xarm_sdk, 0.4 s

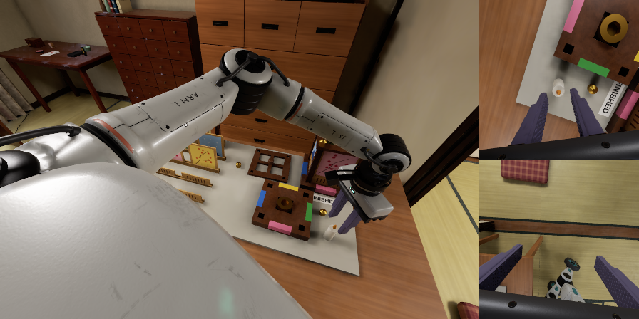R 400 -570 501, 0 0 -100, -91 -41 0, 128. L 514 65 110, 0 0 -100, 53 84 0, 40. Base. Head 46 45. Camera 126 59 623, 49 52 -70, 73 -69 0
right.set_servo_cartesian([400.3, -570.4, 501.2, -180.0, -0.1, -65.9])
right.set_gripper_position(850)
left.set_servo_cartesian([514.0, 65.4, 110.3, 180.0, 0.1, 147.7])
left.set_gripper_position(262)
base.move(0.0, 0.0, 0.0)
head.move(46.5, 44.7)

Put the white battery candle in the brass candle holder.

right.set_servo_cartesian([400.5, -570.3, 501.1, -180.0, -0.3, -65.8])
left.set_servo_cartesian([512.7, 65.6, 59.1, 180.1, 0.3, 147.3])
left.set_gripper_position(0)
base.move(-0.3, 0.0, 0.0)
head.move(46.3, 44.7)
